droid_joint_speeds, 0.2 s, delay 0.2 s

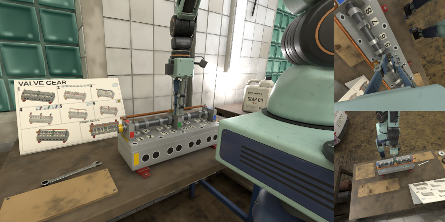R joints -40 22 -40 128 23 38 87, 397 31 999, 0 0 -100, -97 23 0, 15. Torso joints 438. Base. Camera -89 393 1159, 81 -52 -27, -53 -85 2

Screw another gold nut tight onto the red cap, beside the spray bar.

[-0.01, -0.03, -0.02, 0.00, -0.03, 0.02, 0.01, 0.80, 0.000, 0.000, 0.000, 0.00]
